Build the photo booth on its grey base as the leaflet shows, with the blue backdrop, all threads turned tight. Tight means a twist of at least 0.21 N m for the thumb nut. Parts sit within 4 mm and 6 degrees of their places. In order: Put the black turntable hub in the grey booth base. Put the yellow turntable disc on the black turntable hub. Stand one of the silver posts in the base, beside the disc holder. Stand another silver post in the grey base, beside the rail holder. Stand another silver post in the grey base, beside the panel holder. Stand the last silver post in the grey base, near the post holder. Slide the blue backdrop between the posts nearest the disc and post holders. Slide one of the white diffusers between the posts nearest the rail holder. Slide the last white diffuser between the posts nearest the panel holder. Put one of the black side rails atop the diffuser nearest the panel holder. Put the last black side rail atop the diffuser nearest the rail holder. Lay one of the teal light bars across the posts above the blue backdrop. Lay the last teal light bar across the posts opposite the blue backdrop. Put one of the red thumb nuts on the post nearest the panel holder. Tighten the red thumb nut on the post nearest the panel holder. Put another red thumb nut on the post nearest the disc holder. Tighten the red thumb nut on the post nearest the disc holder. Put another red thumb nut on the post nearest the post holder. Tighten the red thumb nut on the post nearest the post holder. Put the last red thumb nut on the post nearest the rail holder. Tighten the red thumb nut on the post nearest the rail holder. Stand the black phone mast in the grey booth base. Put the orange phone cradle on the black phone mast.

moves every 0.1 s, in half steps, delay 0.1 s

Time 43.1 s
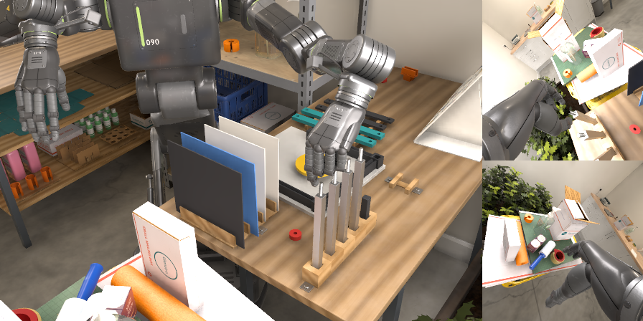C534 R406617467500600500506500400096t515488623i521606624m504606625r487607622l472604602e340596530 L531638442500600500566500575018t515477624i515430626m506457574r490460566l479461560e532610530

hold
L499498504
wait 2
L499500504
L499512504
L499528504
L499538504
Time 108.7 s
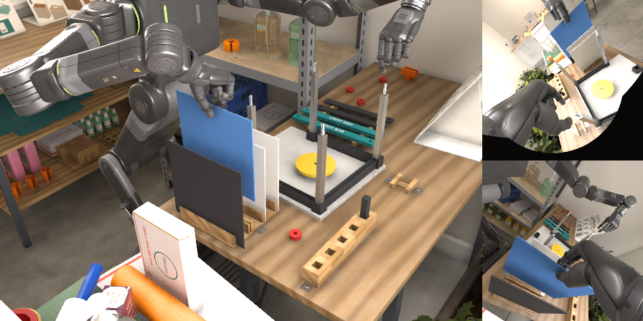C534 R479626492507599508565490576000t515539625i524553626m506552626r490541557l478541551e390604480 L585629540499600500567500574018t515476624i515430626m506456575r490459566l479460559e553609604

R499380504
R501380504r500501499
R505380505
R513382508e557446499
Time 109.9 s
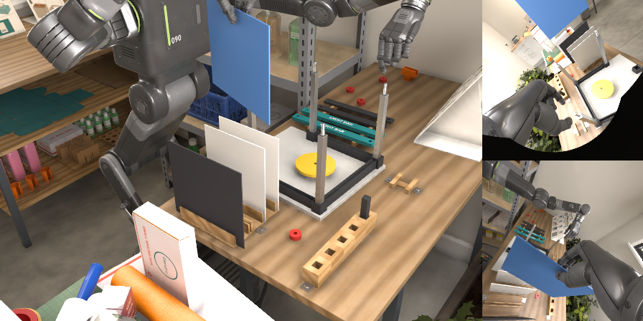C534 R496579497508600505585491552000t515539625i524552625m506552626r490543556l478542551e412581480 L585629540499600500567500574018t515476624i515430626m506456575r490459566l479460559e553609604

R569496525500540500500e529470512
R569498527498540500500e530468514
R569498525498540500500
R569496527498542500500
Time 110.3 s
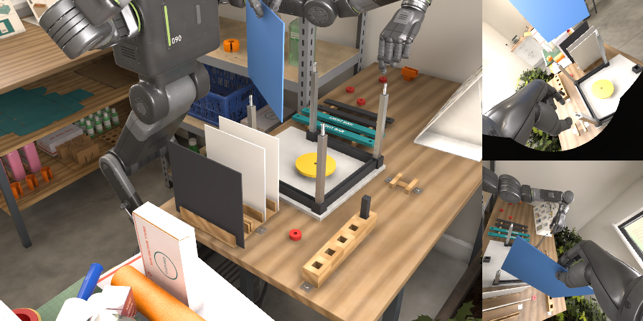C534 R510579502508600503596491527000t515539625i524552625m506552626r490543556l478542551e418576482 L585629540499600500567500574018t515476624i515430626m506456575r490459566l479460559e553609604

R569496525500542500500
R569498525500540498500
R569498525500540498500
R569498525498540500500
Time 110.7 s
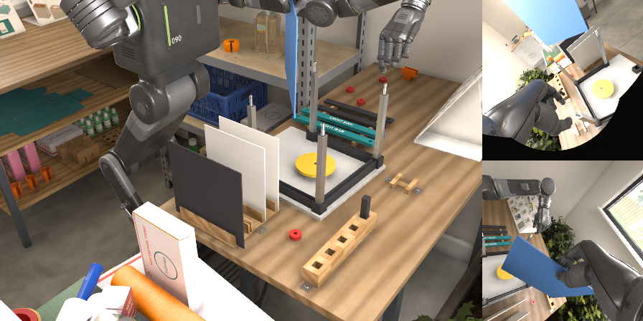C534 R524579506508600500600492500000t515539625i524552625m506552626r490543556l478542551e428570486 L585629540499600500567500574018t515476624i515430626m506456575r490459566l479460559e553609604

R569498525498542500500
R569498525498540500500i498494498m499492495
R569498525500540500500e566466553
R567500525500540500500
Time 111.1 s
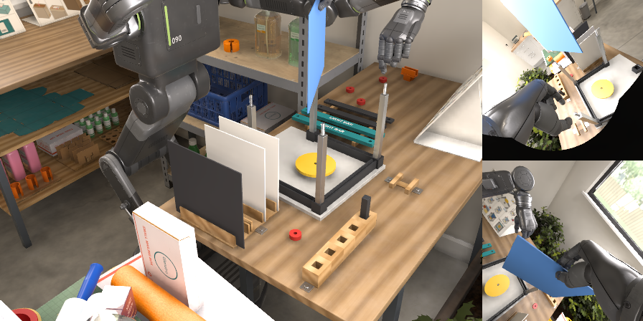C534 R538579510508600498596492473000t515539625i524553626m506552625r490543556l478542551e440564494 L585629540499600500567501574018t515476624i515430626m506456575r490459566l479460559e553609604

R562504522500542500500
R558508520498540500500
R552516517498540498500
R546524516498538498500
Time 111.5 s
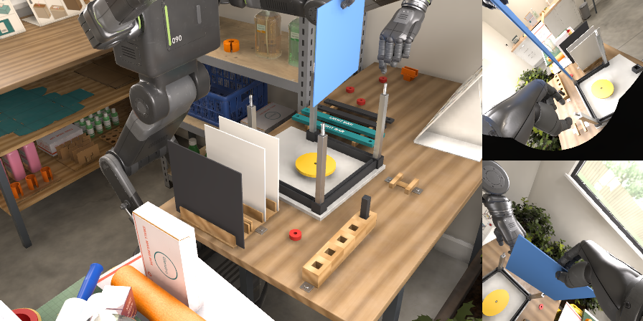C534 R551580514506600496585493447000t515539625i524553626m505551625r490543556l478542551e453559505 L585629540499600500567501574018t515476624i515430626m506456575r490459566l479460559e553609604

R544542516500532500500
R544560516500522500500
R535584513500512500500e536532515
R523602507e521540493
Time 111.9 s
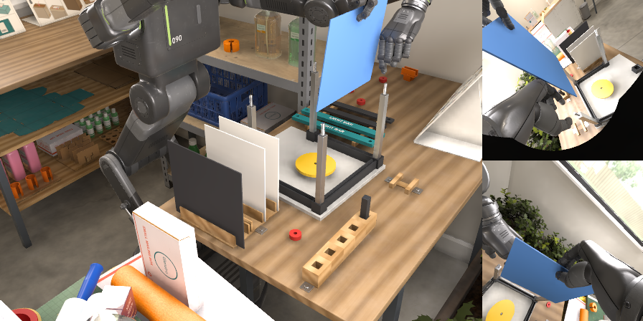C534 R560590517505600495573493432000t515539625i524552626m505553625r490543556l478542551e464561514 L585629541499600500567501574018t515476624i515430626m506456575r490459566l479460559e553609604

R508612503e511544477
R498616500e508548473
R494614499e505548474
R496614499e507550479
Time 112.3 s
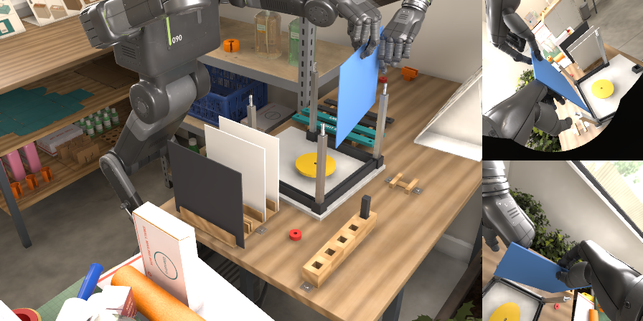C534 R563613518505600494572492431000t514539625i524551625m506554626r490543556l478542551e467569511 L585629540499600500567501574018t515476624i515430626m506456575r490459566l479460559e553609604

R498608502e512550485
R496604499e510548487
R496586499
R496566499
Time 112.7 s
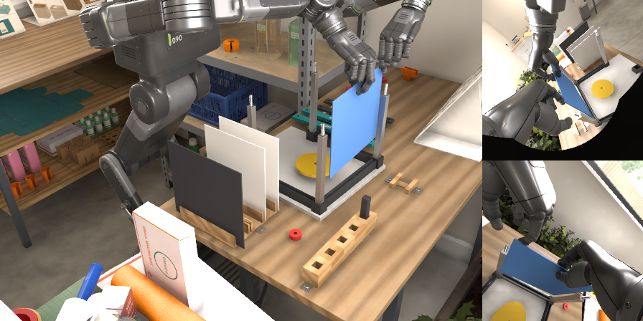C534 R562635518505600494572492431000t515539625i524552626m505553625r490543556l478542551e468578508 L585629541499600500567501574018t515476624i515430626m506456575r490459566l479460559e553609604

R496546499
R496536499
R496518499
hold
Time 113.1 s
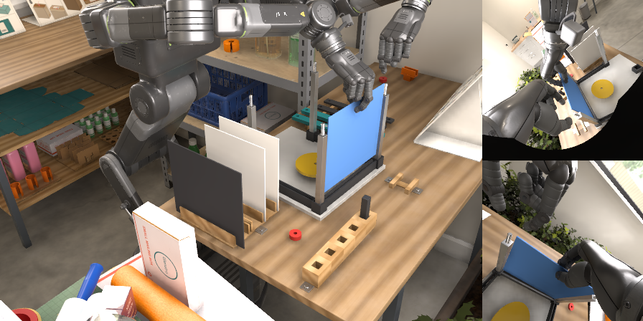C534 R562644518505600494572492431000t515539625i524552626m505552625r490543556l478542551e469584506 L585629540499600500567501574018t515476624i515430626m506456575r490459566l479460559e553609604

hold
hold
hold
hold
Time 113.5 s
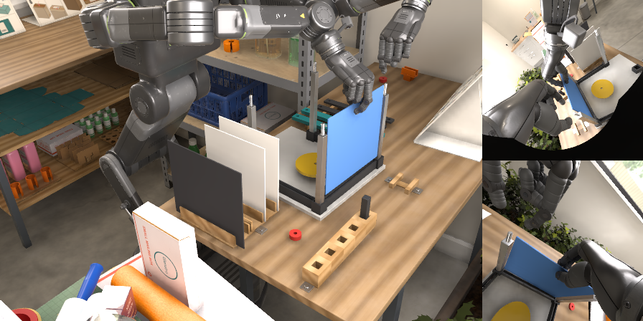C534 R562645518505600494572492431000t515539625i524552626m505552625r490543556l478542551e469585506 L585629541499600500567501574018t515476624i515430626m506456575r490459566l479460559e553609604

R496496497
hold
hold
R496498499
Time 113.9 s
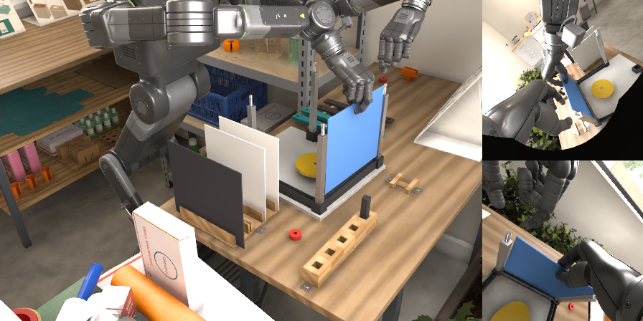C534 R562645518505600494572492431000t515539625i524552626m505552625r490543556l478542551e469585506 L585629540499600500567501574018t515476624i515430626m506456575r490459566l479460559e553609604

hold
hold
R494500497500498502500
R492504497502498502500
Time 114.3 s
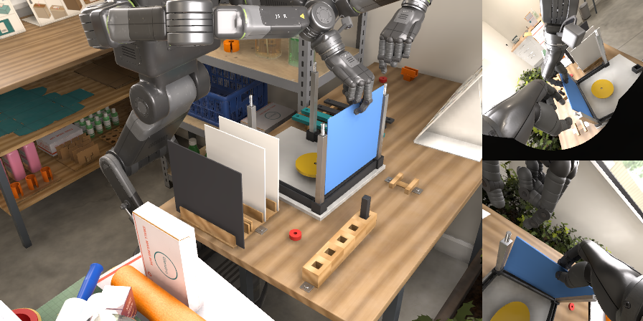C534 R562645517505600494572492431000t515539625i524552626m505552625r490543556l478542551e469585506 L585629540499600500567501574018t515476624i515430626m506456575r490459566l479460559e553609604

R494504497502498502500
hold
Rt501515495m500493497
hold
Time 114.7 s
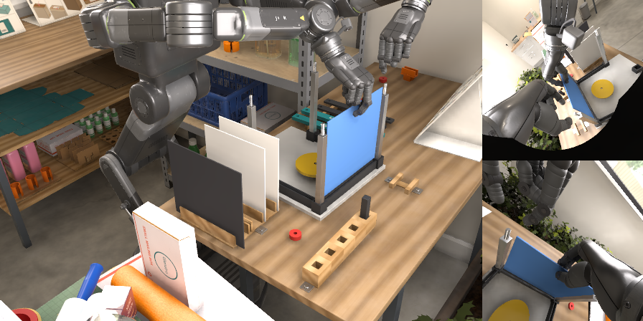C534 R562646517504600495573494432000t515539625i524552626m505552625r490543556l478542551e469585506 L585629540499600500567501574018t515476624i515430626m506456575r490459566l479460559e553609604

R496496499
hold
hold
R496498499498500500500
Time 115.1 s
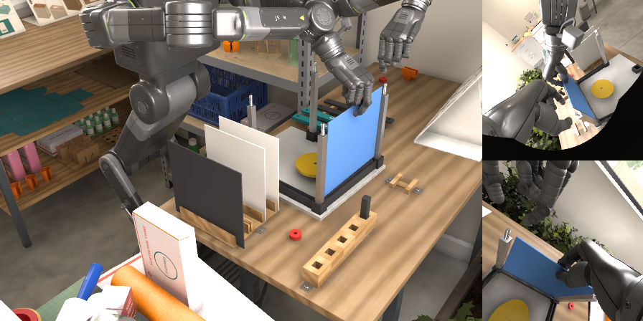C534 R562646517504600495573494432000t515539625i524552626m506552626r490543556l478542551e469585506 L585629540499600500567501574018t515476624i515430626m506456575r490459566l479460559e553609604

R496500501494500499500
R498504502494502501500
R498506502
R498510500
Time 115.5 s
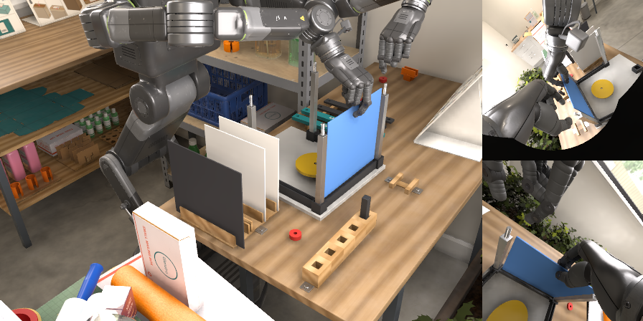C534 R562646517503600492573492432000t515539625i524552626m506552626r490543556l478542551e469585506 L585629540499600500567501574018t515476624i515430626m506456575r490459566l479460559e553609604

R496510499
R496510499
R496510499
R496510501e502502502
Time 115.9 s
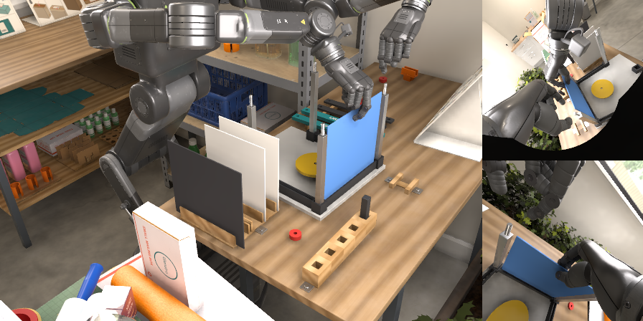C534 R562649517503600492572492431000t515539625i524552626m506552626r490543556l478542551e470587506 L585629540499600500567501574018t515476624i515430626m506456575r490459566l479460559e553609604

R498510502
R498508502
R496510499
R496508499
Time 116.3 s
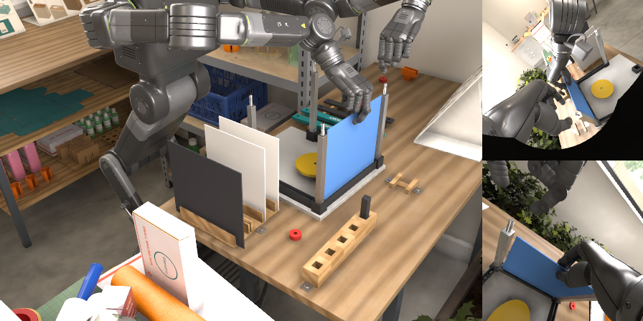C534 R562652517503600492572492431000t515539625i524552626m506552626r490543556l478542551e470587507 L585629541499600500567501574018t515476624i515430626m506456575r490459566l479460559e553609604

R496508499
R498510500
R498510500
R498510500
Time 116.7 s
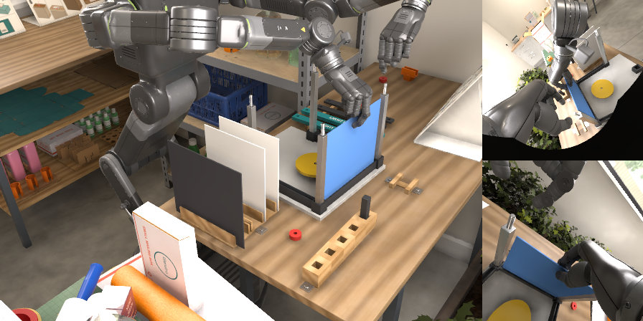C534 R562654517503600492572492431000t515539625i524552626m506552626r490543556l478542551e470589507 L585629540499600500567501574018t515476624i515430626m506456575r490459566l479460559e553609604

hold
hold
R496498499
hold
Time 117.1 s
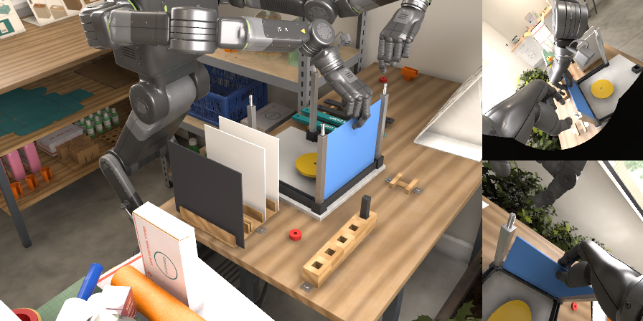C534 R562654517503600492572492431000t515539625i524552626m506552626r490543556l478542551e471589507 L585629541499600500567501574018t515476624i515430626m506456575r490459566l479460559e553609604

hold
hold
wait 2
R496498501t500511496i499496499m500493497r500501500
Rt500509497i499497499m500495497
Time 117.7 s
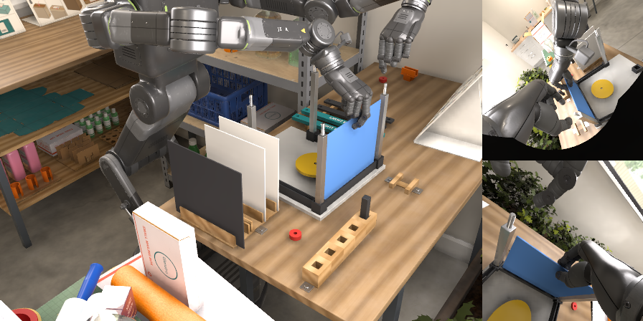C534 R562654517503600492572492431000t515539625i524553626m506552626r490543556l478542551e470589507 L585629541499600500567501574018t515476624i515430626m506456575r490459566l479460559e553609604

Rt500507498r500500501l501499501
Rt500506498m500496498r500499502l501499502
Rt500505498i500498499m500497498r500499503l501499503
Rm500497499r500499503l500499503
Rt500505499m499498499r500499503l500499503
Rt500504499r500499503
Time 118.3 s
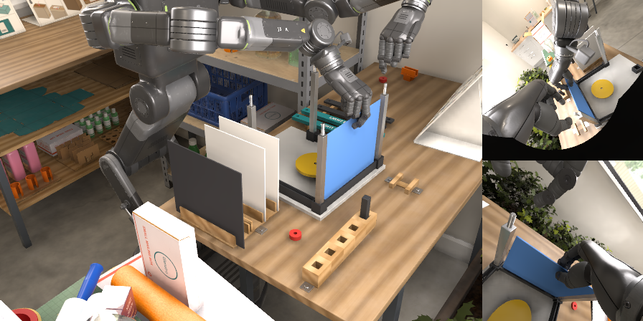C534 R561654517503600492572492431000t515538625i524553626m507553625r490542559l479541554e470589507 L585629540499600500567501574018t515476624i515430626m506456575r490459566l479460559e553609604

Rl500499502
Rt500502500i500499500m500499500r500500501l500500501
Rt500500499i500500501m501500500r500500498l500500499
Rt500499500i500501500m501501500
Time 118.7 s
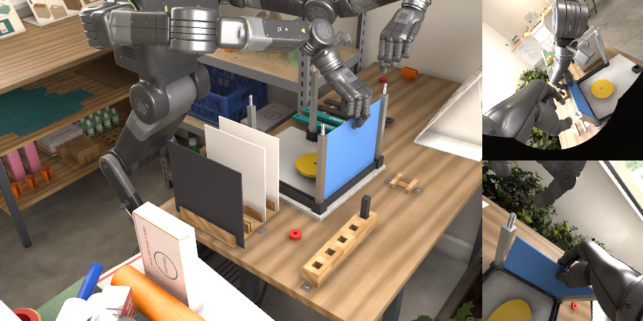C534 R561654517503600492572492431000t515538625i524553626m506553626r490541562l478540556e470589507 L585629541499600500567501574018t515476624i515430626m506456575r490459566l479460559e553609604

Rt500498500i500502500m500502500
Rt500498500i500503499m500503500
Rt500497500i500503500m500503500
Rt500499500i500504500m500504500r500500502l500500502
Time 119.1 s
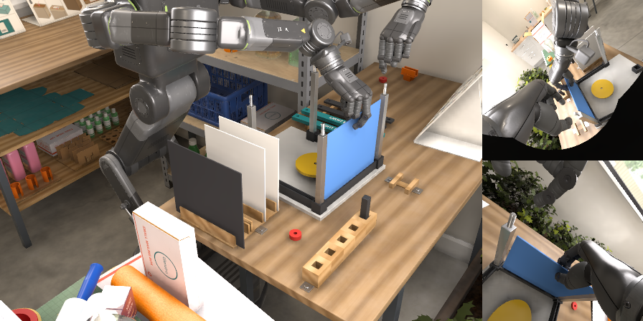C534 R562654517503600492572492431005t515536625i524555626m507556626r490541560l478540555e470589507 L585629540499600500567501574018t515476624i515430626m506456575r490459566l479460559e553609604

Rr500499503l501499502
Rl501499503
Ri499500499r500499503
Rl500500502
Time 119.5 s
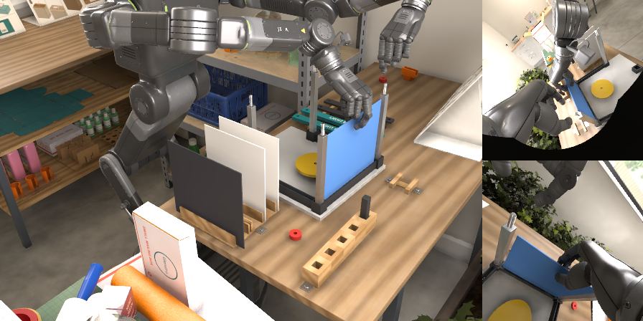C534 R561654517503600492572492431009t515535625i524559626m507559626r490540563l479539557e470589507 L585629541499600500567501574018t515476624i515430626m506456575r490459566l479460559e553609604

Rr500500502
Rm500499499l500500501
Rr500501501
hold
hold
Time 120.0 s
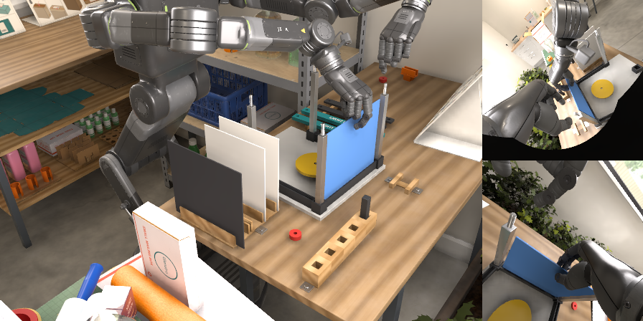C534 R561654517503600492572492431008t515535625i523558625m507558625r490540565l479539559e470589507 L585629541499600500567501574018t515476624i515430626m506456575r490459566l479460559e553609604

hold
hold
hold
hold
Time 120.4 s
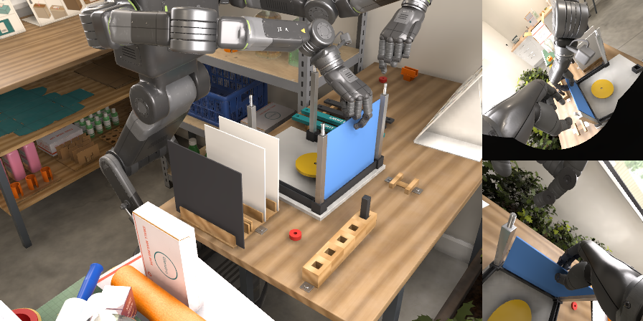C534 R561654517503600492572492431008t515535625i523558625m507558625r490540566l479539559e470589507 L585629540499600500567501574018t515476624i515430626m506456575r490459566l479460559e553609604

hold
hold
hold
hold
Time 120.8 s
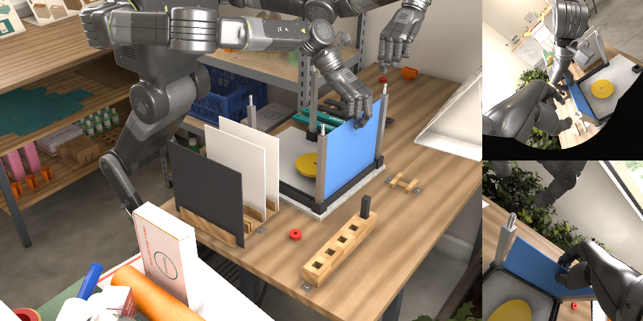C534 R561654517503600492572492431008t515535625i523558625m507558625r490540566l479539559e470589507 L585629540499600500567501574018t515476624i515430626m506456575r490459566l479460559e553609604

hold
hold
hold
hold
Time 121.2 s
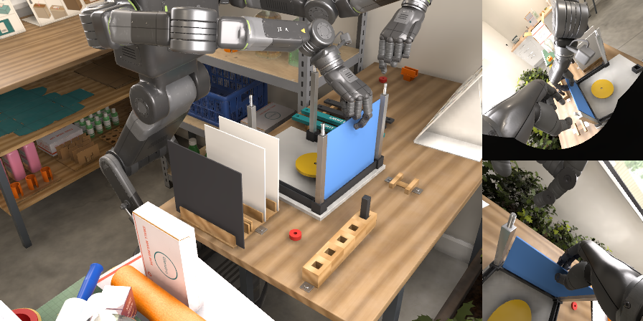C534 R561654517503600492572492431008t515535625i523558625m507558625r490540566l479539559e470589507 L585629540499600500567501574018t515476624i515430626m506456575r490459566l479460559e553609604

hold
hold
hold
Rt500495499i500505500m500506500
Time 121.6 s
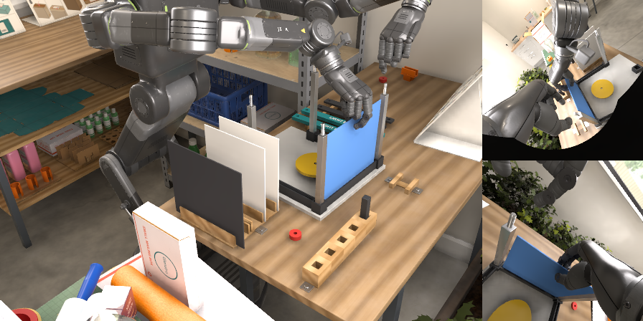C534 R561654517503600492572492431008t515535625i523558625m507558625r490540566l479539559e470589507 L585629540499600500567501574018t515476624i515430626m506456575r490459566l479460559e553609604

Rt500493499i500508500m500508500
Rt500494500
hold
hold
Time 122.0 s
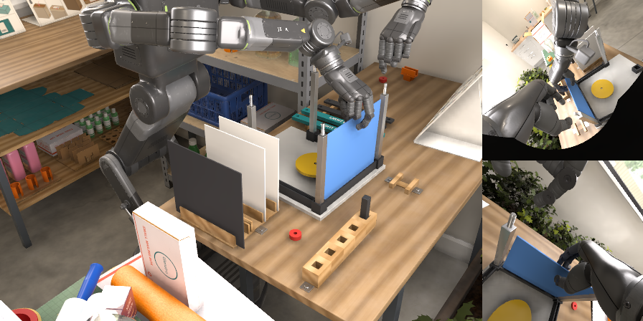C534 R561654517503600492572492431021t515529624i523565625m507565625r490540566l479539559e470589507 L585629540499600500567501574018t515476624i515430626m506456575r490459566l479460559e553609604

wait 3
R496472499
R496448499
R492428499
R484432498500496500500i500499501
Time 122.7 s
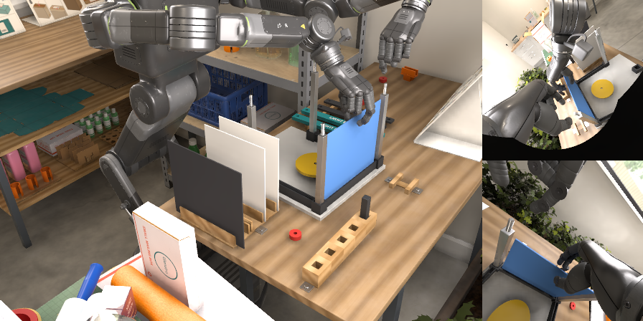C534 R561650517503600492572492431023t515528625i523566625m507566625r490540566l479539559e470587506 L585629540499600500567501574018t515476624i515430626m506456575r490459566l479460559e553609604

R473448494500486500500
R461468491500474498500i500499500e455476462
R447486489500466498500
R439492488500462498500
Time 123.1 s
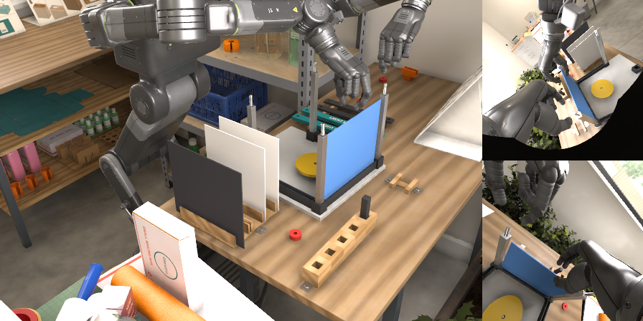C534 R557640516504600492578492438023t515528625i523565626m507566625r490540566l479539559e464582502 L585629541499600500567501574018t515476624i515430626m506456575r490459566l479460559e553609604

R435498489502460500500
R435498487502460500500
R435500487500460500500
R435500487500460498500
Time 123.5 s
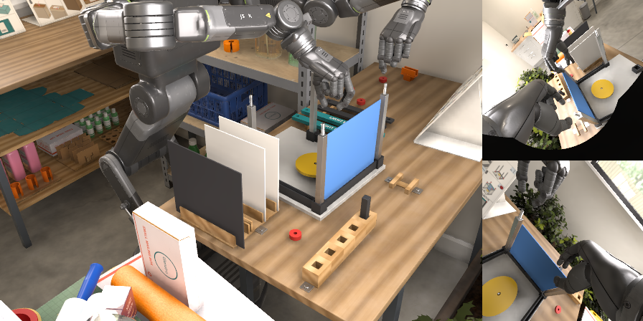C534 R545639514507600494592491461023t515528625i523565625m507566625r490540566l479539559e449581491 L585629540499600500567501574018t515476624i515430626m506456575r490459566l479460559e553609604

R435498489502460498500
R435498487502460500500e421506469
R435498487502458500500
R435500487500460500500
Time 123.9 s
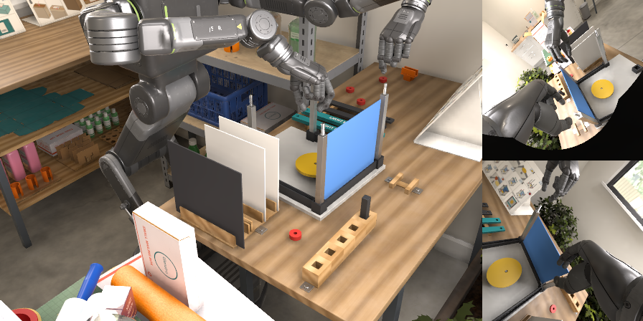C534 R533639512509600496599491487023t515528625i523565625m507566625r490540566l479539559e433583483 L585629540499600500567501574018t515476624i515430626m506456575r490459566l479460559e553609604

R435500489500460500500
R437500490500460500500
R437498488502458500500
R437498488502460500500
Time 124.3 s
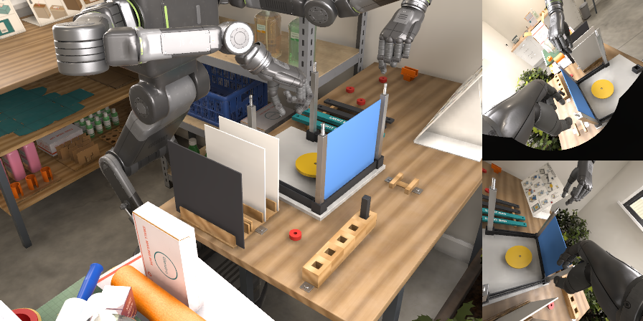C534 R520640509510600499598490515023t515528625i523565625m507566625r490540566l479539559e418586479 L585629540499600500567501574018t515476624i515430626m506456575r490459566l479460559e553609604

R437500490502460500500
R437500490500458500500
R435500489500458500500
R437500488502460502500
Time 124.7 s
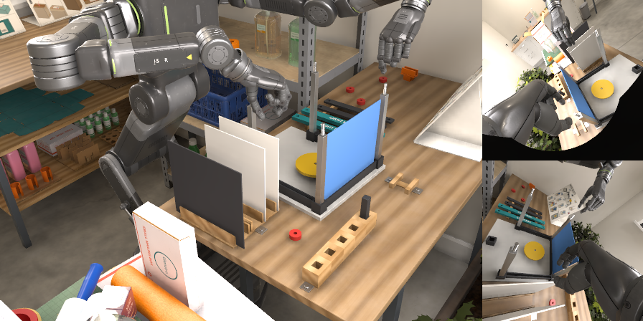C534 R508640507510599503591490541023t515528625i523565625m507566625r490540566l479539559e406592478 L585629540499600500567501574018t515476624i515430626m506456575r490459566l479460559e553609604

R437500488502460502500
R439500490502460502500e470514500
R444504493500462500500e478508501
R456508494500466500500
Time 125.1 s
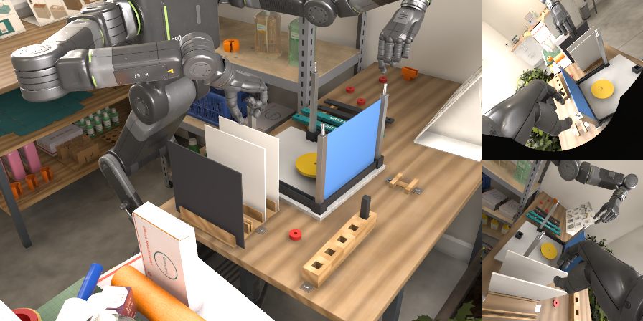C534 R496640504508599506576489564023t515528625i523565625m507566625r490540566l479539559e398597478 L585629540499600500567501574018t515476624i515430626m506456575r490459566l479460559e553609604

R470522496500478502500
R482528498500490502500
R490522501
hold
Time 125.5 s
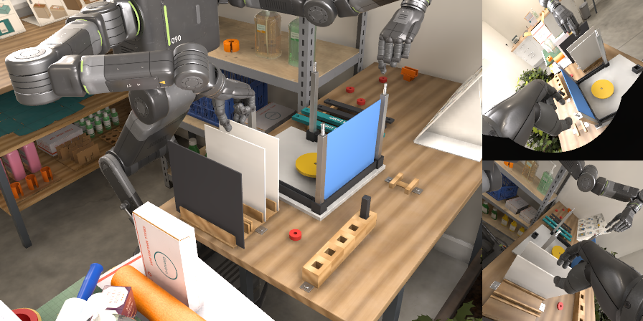C534 R489644503507599508565489575023t515528625i523565625m507566625r490540566l479539559e395599479 L585629540499600500567500574018t515476624i515430626m506456575r490459566l479460559e553609604

hold
hold
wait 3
R503498504
hold
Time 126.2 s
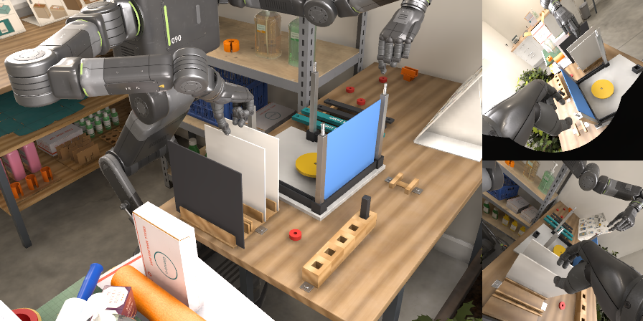C534 R488645503507599508565490575023t515528625i523565625m507566625r490540566l479539559e395599479 L585629540499600500567500574018t515476624i515430626m506456575r490459566l479460559e553609604

hold
hold
R499514504
R497528504
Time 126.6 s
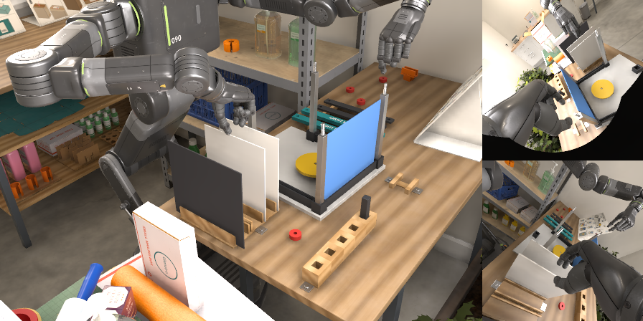C534 R489645503507599508565490575023t515528625i523565625m507566625r490540566l479539559e395599479 L585629540499600500567500574018t515476624i515430626m506456575r490459566l479460559e553609604

R497538504
R498538502t500504500i500498500m500498500
R500534502t500506500i500495500m500496500
R499530504t500506500m500496500
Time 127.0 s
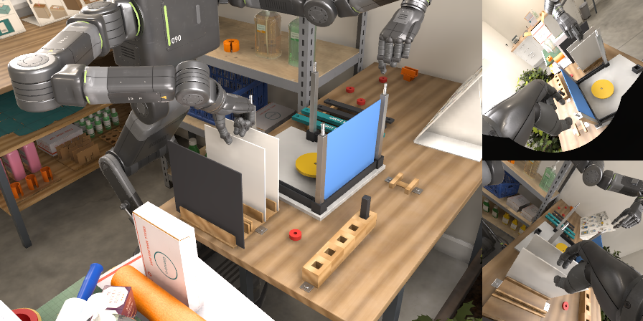C534 R489653503507599508565490575020t515530625i523564625m507565625r490540566l479539559e395602479 L585629540499600500567500574018t515476624i515430626m506456575r490459566l479460559e553609604

R499518504t500506500i500495500m500496500
Rt500506500i500495500m500496500
Rt500505500i500495500m500496500
Rt500506500i500495500m500495501
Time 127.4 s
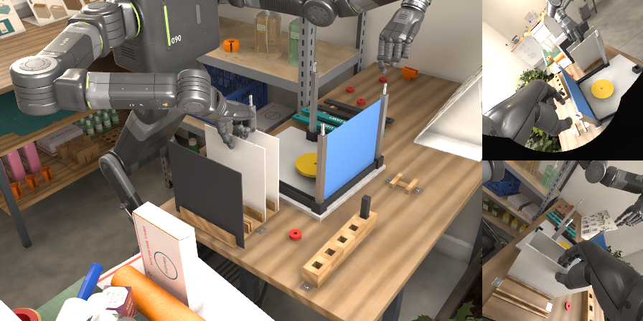C534 R489656504507599508565490576006t515537625i524557626m507559625r490540566l479539559e396603479 L585629540499600500567500574018t515476624i515430626m506456575r490459566l479460559e553609604

Rt500505500i500495500m500495501
Rt500502500i500497500m500495500
Rt500504499i500497499m499498499
Rt501509497i499496498m499497498r500500499l500501499
Rt501515494i498494497m499496497r500500497l501500497
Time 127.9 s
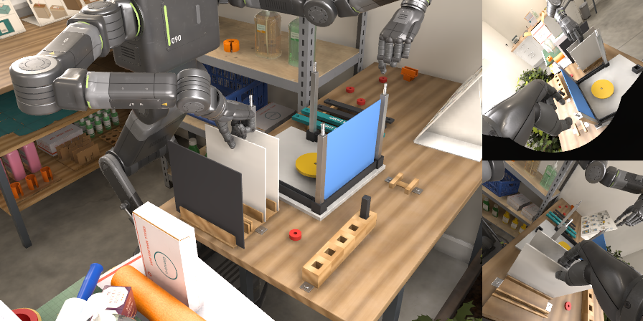C534 R489656504507599508565490575000t515539625i524554626m506555626r490540566l479539559e396603479 L585629540499600500567500574018t515476624i515430626m506456575r490459566l479460559e553609604

Rt502515494i498493497m500494497l501501497
Ri498492497r500500497
Rr499500497l500500498
Rt501513495l500500498
Rr500500497l500500498 L499488504
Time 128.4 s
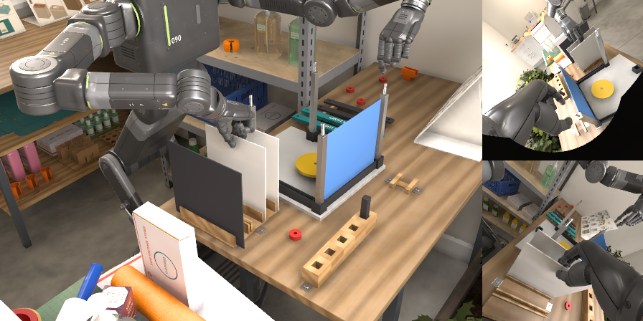C534 R489656504507599508565490575000t515541624i524554626m507555625r490540562l479540556e396603479 L585629540499600500567500574018t515476624i515430626m506456575r490459566l479460559e553609604

L499468504
Rr500501497l500501498 L497450504e502456498
L497442504e500446498
L497440504e500438498
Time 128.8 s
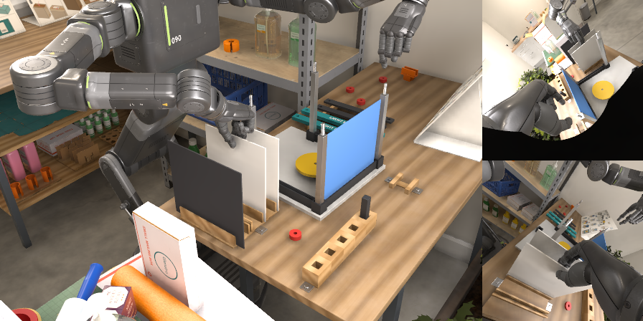C534 R489656504507599508565490575000t515541624i524554626m507555625r490541559l479540553e396603479 L585624540499600500567501574018t515476624i515430626m506456575r490459566l479460559e553605604

Rr500501499l500501499 L498440502
L499444504
L497454504
R500482502r500501499l500500499 L499468504
